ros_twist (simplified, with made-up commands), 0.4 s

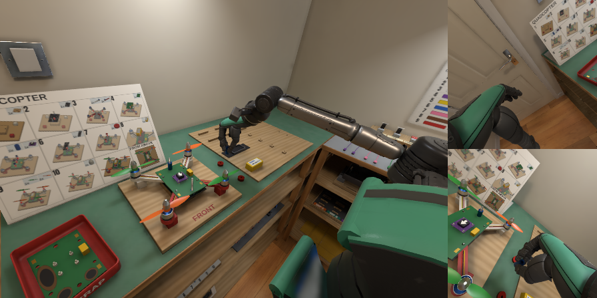R 464 -473 984, 1 -2 -100, 100 -3 1, 3, tips 16 37 124, 24 55 126, 6 57 125, -10 43 56, -22 42 51. L 432 286 1086, 1 0 -100, -100 1 -1, 96, tips 15 12 123, 21 -106 124, 4 -106 125, -13 -107 122, -28 -104 102. Base. Head -46 26. Camera 128 -66 1303, 56 -64 -52, -71 -70 10

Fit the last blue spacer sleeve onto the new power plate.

right_twist: {linear: {x: -0.039, y: 0.227, z: 0.049}, angular: {x: -0.04, y: -0.04, z: 0.00}}
right_gripper: {position: 0.000}
right_thumb: {thumb_x: 0.000, thumb_y: 0.000, thumb_z: 0.000}
right_index: {index_x: 0.000, index_y: 0.000, index_z: 0.000}
right_middle: {middle_x: 0.000, middle_y: 0.000, middle_z: 0.000}
right_ring: {ring_x: 0.000, ring_y: 0.000, ring_z: 0.000}
right_little: {little_x: 0.000, little_y: 0.000, little_z: 0.000}
left_twist: {linear: {x: 0.000, y: 0.000, z: 0.000}, angular: {x: 0.00, y: 0.00, z: 0.00}}
left_gripper: {position: 0.096}
left_thumb: {thumb_x: 0.000, thumb_y: 0.000, thumb_z: 0.000}
left_index: {index_x: 0.000, index_y: 0.000, index_z: 0.000}
left_middle: {middle_x: 0.000, middle_y: 0.000, middle_z: 0.000}
left_ring: {ring_x: 0.000, ring_y: 0.000, ring_z: 0.000}
left_little: {little_x: 0.000, little_y: 0.000, little_z: 0.000}
cmd_vel: {linear: {x: 0.000, y: 0.000}, angular: {z: 0.000}}
head: {pan: 0.00, tilt: 0.00}
